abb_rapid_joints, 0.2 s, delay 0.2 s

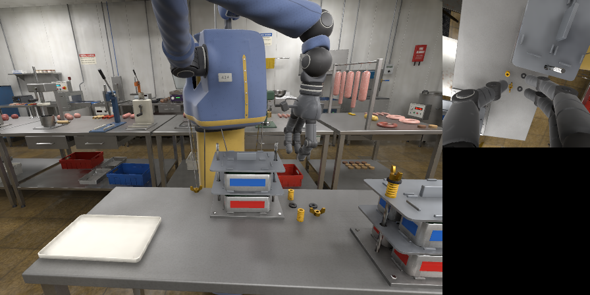R joints 114 14 -114 107 -70 22 9, 664 32 247, -9 -7 -99, -99 14 8, 33, tips 0 -28 176, 15 26 178, -15 27 178. Torso joints 794. Base. Camera 1241 -380 485, -92 25 -31, 27 96 -2
MoveAbsJ [113.6,13.7,-113.9,107.3,-70.3,21.5,9.0], vmax, fine, tool0;
g_MoveTo 32.5;
Set_thumb [0.0,-28.2,176.5];
Set_index [15.2,26.5,178.1];
Set_middle [-15.2,27.2,177.9];
Set_torso [793.5];
Set_base [0.0,0.0,0.0];

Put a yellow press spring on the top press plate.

MoveAbsJ [109.0,7.1,-119.9,101.1,-67.1,17.7,-2.3], vmax, fine, tool0;
g_MoveTo 32.3;
Set_thumb [0.0,-28.1,176.4];
Set_index [15.2,26.6,178.0];
Set_middle [-15.2,26.5,177.9];
Set_base [0.0,0.1,0.0];
